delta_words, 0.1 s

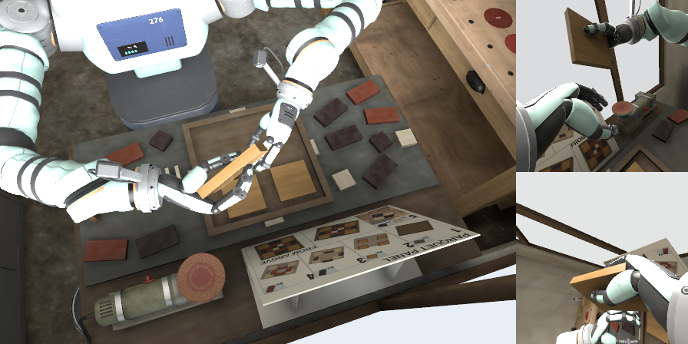R -11 417 199, 77 -21 60, 63 43 -65, 9, tips 11 28 105, 20 48 104, 6 50 106. L 7 554 289, -54 80 -24, -5 26 97, 38, tips 13 -14 104, 20 -64 105, 6 -65 105. Base. Camera 861, 3 91 41, 100 -3 0

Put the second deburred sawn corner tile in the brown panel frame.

R right 0 close 9t502517494i498495499m499491496 L right 13 up 30 tipaway 2 ccw 12 tipleft 15 open 1t500500500 B500500500
